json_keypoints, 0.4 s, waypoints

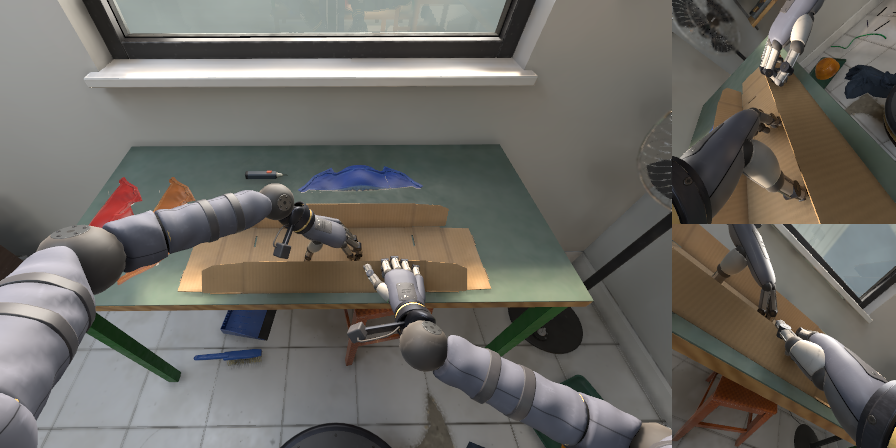R 449 -120 796, 36 0 -93, 93 0 36, 0, tips 65 95 80, 23 81 105, 5 84 112, -13 78 105, -32 69 91. L 538 9 794, 3 -3 -100, 0 100 -3, 96, tips 14 13 122, 21 -106 124, 7 -110 125, -13 -107 122, -28 -104 102. Base. Head 0 50. Camera 122 1 1421, 65 0 -76, 0 -100 0
{"right": {"points": [405.6, -120.1, 908.2, 439.2, -119.9, 792.6, 457.9, -119.8, 799.8], "thumb": [64.7, 95.2, 79.7], "index": [23.5, 80.8, 104.9], "middle": [5.1, 84.4, 111.6], "ring": [-12.7, 77.8, 105.5], "little": [-31.9, 68.5, 91.1]}, "left": {"points": [534.4, 12.8, 914.2, 537.4, 67.2, 792.6, 537.7, -48.7, 796.0], "thumb": [13.6, 12.7, 122.3], "index": [21.0, -105.8, 124.2], "middle": [6.6, -109.6, 124.9], "ring": [-12.6, -106.8, 121.6], "little": [-28.4, -104.1, 102.4]}, "base": [0.0, 0.0, 0.000], "head": [-0.002, 0.874]}

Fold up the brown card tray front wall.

{"right": {"points": [406.6, -121.1, 908.9, 437.8, -121.0, 792.6, 456.7, -120.9, 799.3], "thumb": [64.8, 96.1, 79.8], "index": [23.7, 80.4, 105.1], "middle": [4.1, 89.5, 112.6], "ring": [-12.7, 77.9, 105.5], "little": [-32.0, 68.6, 91.2]}, "left": {"points": [530.5, 12.2, 893.3, 530.5, 66.9, 773.3, 530.1, -42.6, 773.3], "thumb": [21.4, 8.7, 123.4], "index": [21.1, -105.6, 124.2], "middle": [10.0, -99.1, 127.4], "ring": [-12.6, -106.9, 121.5], "little": [-28.2, -104.4, 102.2]}}
